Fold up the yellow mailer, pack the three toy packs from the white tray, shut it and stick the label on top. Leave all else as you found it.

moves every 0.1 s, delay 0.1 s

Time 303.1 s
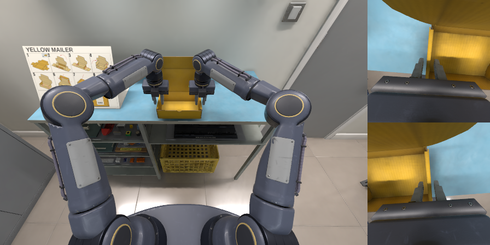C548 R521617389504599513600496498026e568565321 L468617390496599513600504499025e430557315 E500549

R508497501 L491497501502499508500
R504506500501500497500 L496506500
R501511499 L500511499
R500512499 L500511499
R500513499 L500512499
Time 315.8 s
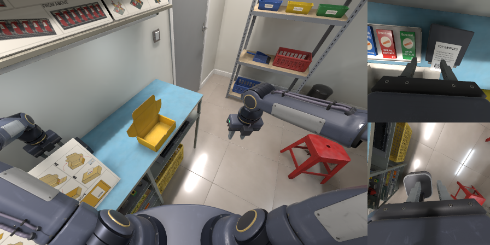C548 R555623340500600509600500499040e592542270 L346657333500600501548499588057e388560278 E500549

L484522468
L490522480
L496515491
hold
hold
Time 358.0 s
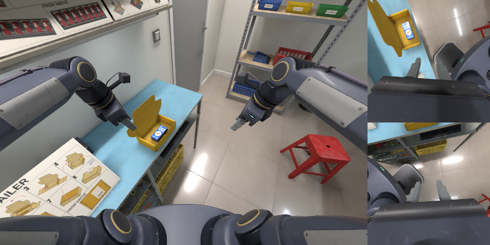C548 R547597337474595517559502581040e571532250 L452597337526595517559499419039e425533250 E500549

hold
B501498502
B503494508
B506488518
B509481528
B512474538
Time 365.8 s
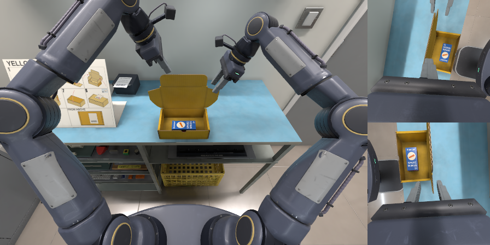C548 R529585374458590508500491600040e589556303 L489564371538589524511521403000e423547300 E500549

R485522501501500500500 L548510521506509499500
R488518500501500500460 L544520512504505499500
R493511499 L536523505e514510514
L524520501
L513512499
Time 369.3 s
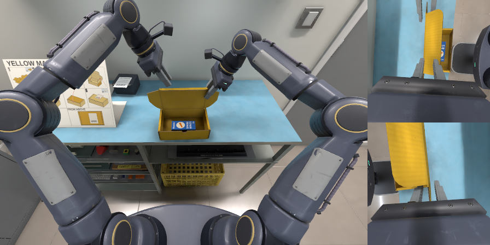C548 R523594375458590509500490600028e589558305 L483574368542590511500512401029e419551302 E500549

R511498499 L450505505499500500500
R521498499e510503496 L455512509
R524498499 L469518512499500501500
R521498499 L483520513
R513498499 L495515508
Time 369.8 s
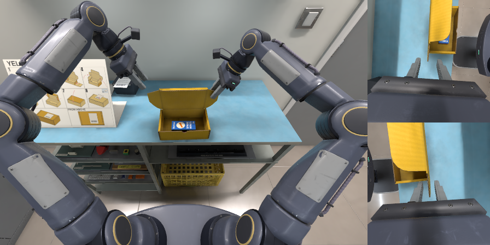C548 R531593375458590509500490600028e592559304 L462579372542590509500510401040e409553298 E500549

L499505502500500500500
hold
R500499498 L500499499
L501501499
R499501499501498500500 L504508499
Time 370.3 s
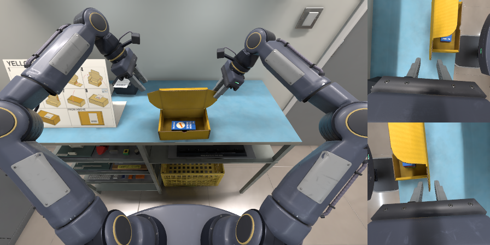C548 R533593375458590509500490600028e593559302 L461582374542590509500510400040e408554300 E500549

R497503500502496500500 L508516499501501500500
R497504500503495499500 L510522498502502500500
R497504500503496499500 L510523498502502501500
L509520498502501501500e495505502
R500500499500499500500 L508517499502501500500
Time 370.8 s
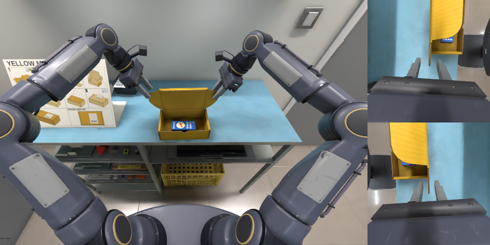C548 R532595375458590509494487599028e594560303 L465591374541590510498512401040e407555299 E500549

L504509499
hold
hold
R500499498500500500494 L500499499500500500494
hold
L500500499
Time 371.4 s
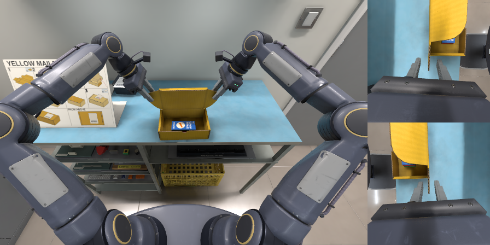C548 R532595375458590509493487599028e594560303 L467595373542590511497513401040e405556299 E500549

R500500499 L500500499500500500494
R500500499500500500494
L500499499500500500494
R500499499500500500494
L500499499500500500494
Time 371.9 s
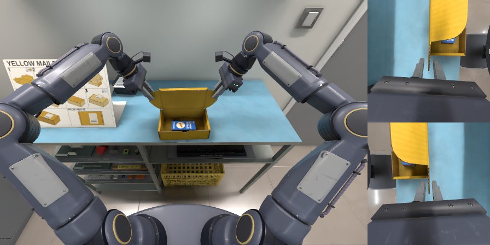C548 R532595375458590509493487599010e594560303 L467595374542590511497513401022e405556299 E500549

R500499499501500500497
L500499499500500500494
R500499499500500500497
L500499498500500500497
hold
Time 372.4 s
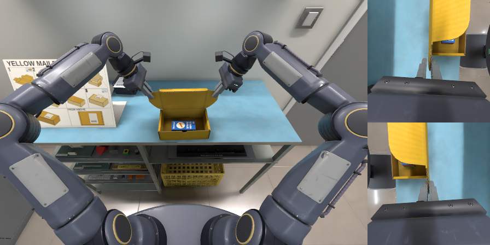C548 R532595375458590509493487599002e594560303 L467595373542590511497513401004e405556299 E500549

L500499499500500500497
hold
R500500499500500500504
hold
hold
L500500499500500500504
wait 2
R500500497500506501500 L500500497501493499500
R499500494501513502500 L500500495501486498500
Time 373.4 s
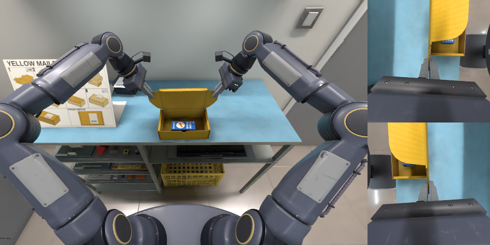C548 R532595375458590509493487599002e594560303 L467595374542590511497513401002e405556300 E500549

R499500492501518503500 L501500493501482498500
R499500493501519503500 L501500493500481498500
R498500493500519503500 L502500493500481498500
R498500493500519503500 L502500493501481498500
R498501493500519503500e499488481 L502500493501481498500
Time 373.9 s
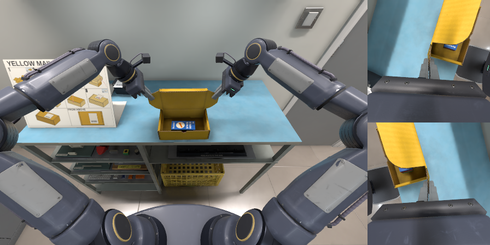C548 R532595373459588522523487596002e596553293 L467595371540588524527513405002e405550289 E500549

R497500493501519503500e497488481 L503500493500480498500
R497500494501519502500 L503500494500480497500
R497500494500519502500 L504500494501481497500
R496500494500519503500 L504500494501481497500
R496500494500519503500 L505500494501481497500
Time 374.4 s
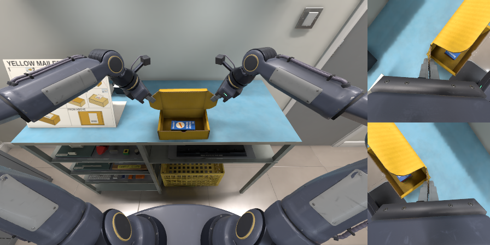C548 R531596370464586536555488583002e593546282 L468596368534586538558512420002e409543278 E500549

R496500494500519503500 L505500494500481497500
R495500494501519503500 L505500495500481497500
R495500495501519503500 L505500495501481497500
R494500495500518503500 L505500495501481498500
R494500496500518503500 L506500496500481498500
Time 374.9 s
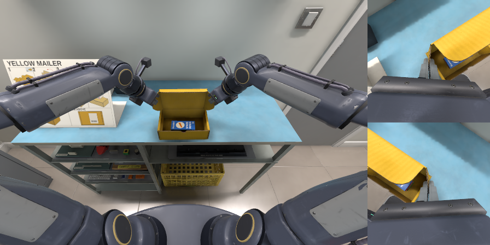C548 R529596368474584548580491559002e587540274 L470596366523584549583509445002e414538272 E500549

R494500496500518503500 L506500497500482497500
R494500496501518503500 L506500497500482497500
R494500497501519503500 L506500497501481497500
R494500497500519504500 L507500497501481497500
R493500497500518504500 L506500498501481497500
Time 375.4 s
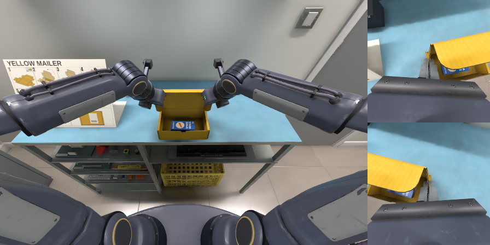C548 R526596366488582555596495529002e583538274 L473596365510582556597505476002e417537272 E500549

R494500497502517504500 L506500498502482497500
R494502496504516504500 L506501497504483497500
R495504493509513503500 L505504493508487497500
R496506490513509503500 L504506491513490498500
R498508488516505502500 L503508489516495500500
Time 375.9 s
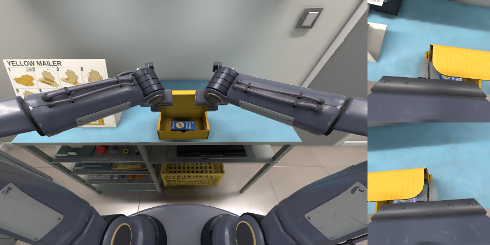C548 R524597364500578563600501499002e579537274 L475597363496578563600499507002e421536274 E500549

R500510488518502501500 L502510489518498501500
R500512488519500501500 L500512488519500501500
R500513489518499501500 L500512489519500502500
R500514490519499500500 L500513490519500502500
R499513491518500500500 L501512492518500501500
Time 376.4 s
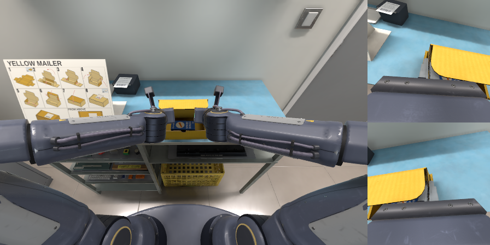C548 R524603359502551586600504495002e578535270 L476603357493551586599495511002e423535272 E500549

R499511493514500501500 L501510494515500501500e505505527
R498508495511499501500 L501507495511500501500
R498504497 L501503497506500500500
hold
L501499500
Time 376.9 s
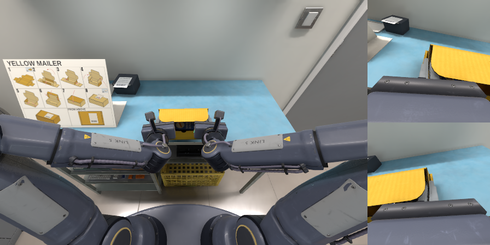C548 R524607356501533595600506497002e577537277 L476607355493533594599494510002e424537280 E500549

hold
L501499500500500501520
hold
hold
hold
R499500499500500500500
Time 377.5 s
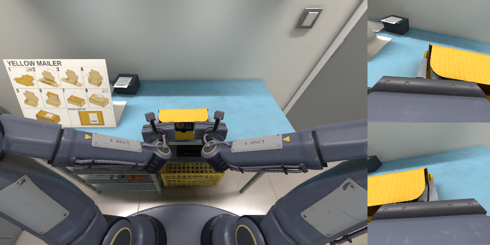C548 R523607356501533595600506497002e577537278 L476607355493533594599494509016e424537281 E500549

L500499500
L500498498
L500494486
L499490473
L487491469494501501500
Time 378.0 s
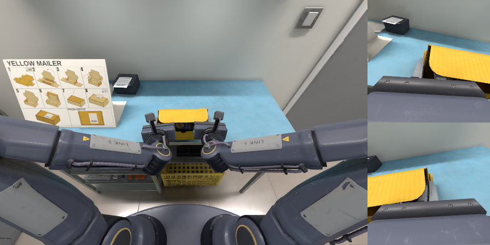C548 R523607356501532595600506497002e576537278 L476606351493533594599494510022e424536279 E500549

L474494475488502501500
L465494482484502501500
L468491488482502501500
L477481494482502500500e498508446
L488473498484503500500e494507475
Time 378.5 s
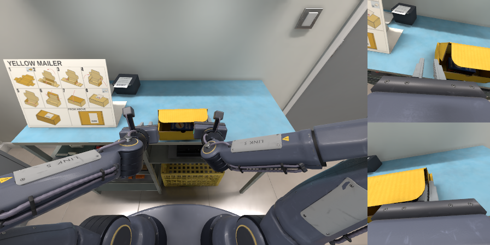C548 R523607356501533595600506497002e577537278 L463602342495554584600498508022e420535243 E500549

L499468500483503501500e492503498
L507467502481503501500
L518472505480503501500
L527479508481502500540
L535487511481501500540
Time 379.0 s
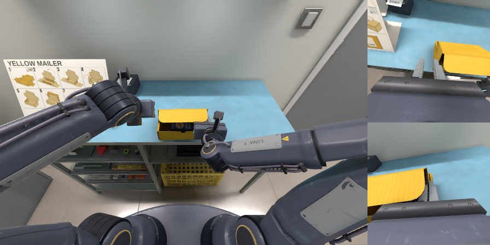C548 R523608356501533594600506497002e577537278 L466587343498577564600500503022e418536243 E500549

L539492512481500500540
L541498513483500500540
L542503513486500499540
L539511511490499499535
L534517508494499500500
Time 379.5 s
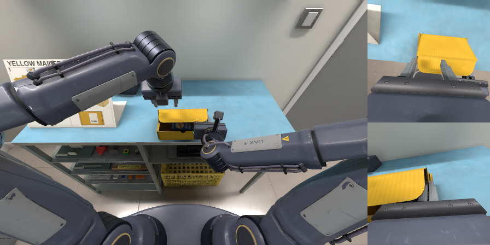C548 R523608356501533594600506497002e576537278 L486585350499593537600500503063e426534274 E500549

L522520507498500500500
R500499499500500501520 L510519506
L502512504
L499504501
hold
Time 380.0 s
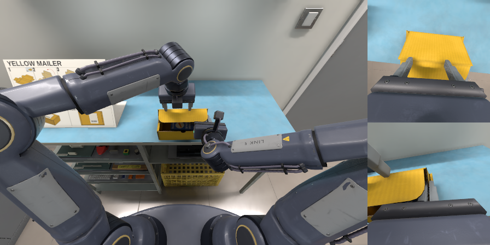C548 R523607356501533594600506497010e577537278 L494593353499594534600500503079e433536285 E500549

hold
hold
R500499499
R501495488
R503491474
R510491471495499499500
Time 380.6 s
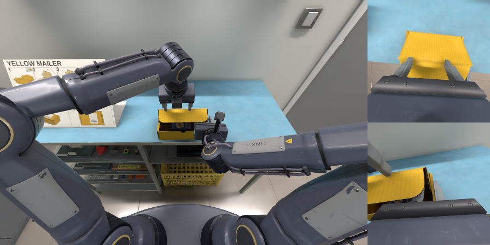C548 R523606353501533594600507497022e577536276 L494593353499594534600500503079e433536285 E500549

R519494480488497499500
R526497490483497500500
R527499495483497501500
R524498500484496501500 L500501498
R521496503485496501500 L500503497
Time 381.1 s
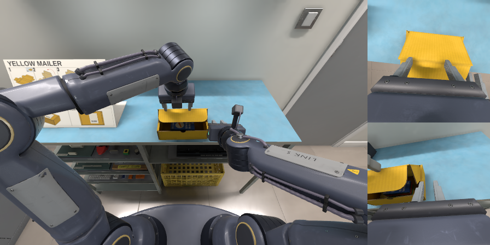C548 R534605346497553585600506499022e578534245 L494593353499594534600500503080e433536285 E500549

R518493506486496501500 L500505496
R514490510484496501500 L500506495
R510486515482496500500 L500507494
R502486519481495501500 L500507494
R496488519482495503500 L499507494
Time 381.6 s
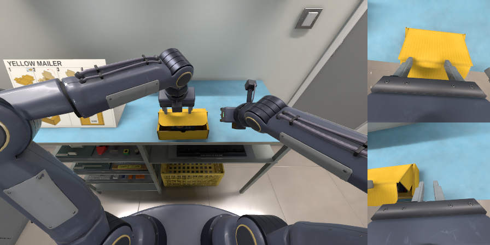C548 R542599352491575566600509504022e579535243 L494596351499594534600500503079e432536284 E500549

R491492518484494508500 L500506495
R489495516486494512500 L500505496
R487498515487495513500 L500503497
R485500514488495514500
R484502514488495514500
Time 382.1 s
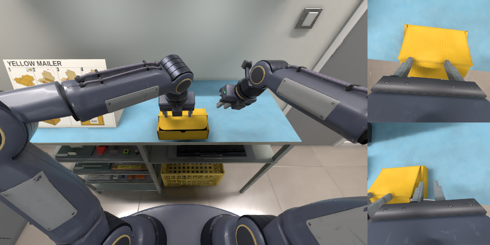C548 R537596361471586541596528509022e578534261 L494598350499594534600500503079e432536283 E500549

R484501513488495514500
R482501513488495514500
R481502511488495514500
R473504512488495513500e495511538
R461505513488495512500
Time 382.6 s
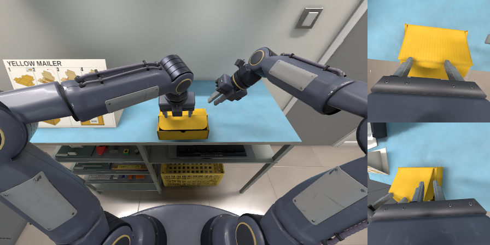C548 R528598368446582519584553509022e578538279 L494598349499594534600500503079e432536283 E500549

R451506511489496511500
R448507507490496511500
R452509504491497509500
R461511501493497508500
R478513496
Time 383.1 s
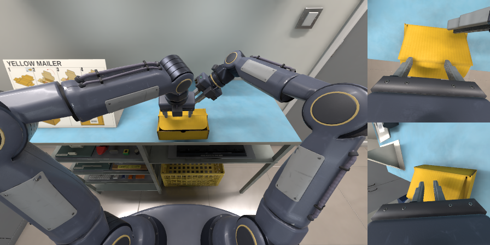C548 R503603373431572499572569503022e572546301 L494598349499594534600500503080e432536283 E500549

R491514491499500502500
R498509492
R500504496500500500500
hold
hold
L497495490497501500500
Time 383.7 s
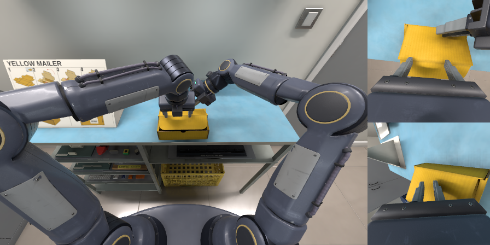C548 R500607371429571498571571502022e572547301 L494599349499594534600500503080e432536283 E500549

L496491479494501500500
L497491466490501500500
L500498459486500500500
L501513464485500500500
L501525475486500499500
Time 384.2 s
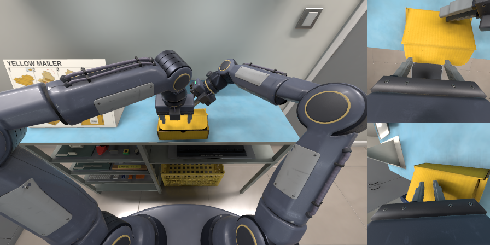C548 R500607371429571498571571502022e572547302 L493596337499598521600500502079e430535279 E500549

L499529492489500499500
L499524506493500500500
L500518511
L500513511
L499510510
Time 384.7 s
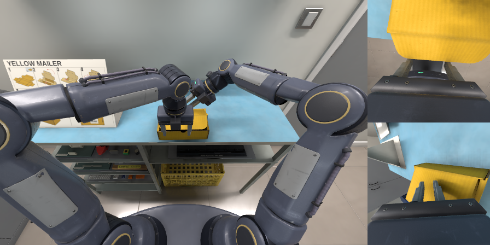C548 R500607370429571498571571502022e572547301 L493608334499600505600501502080e431537285 E500549

L499511511
L499510512
L499509513
L500507513
L500505513
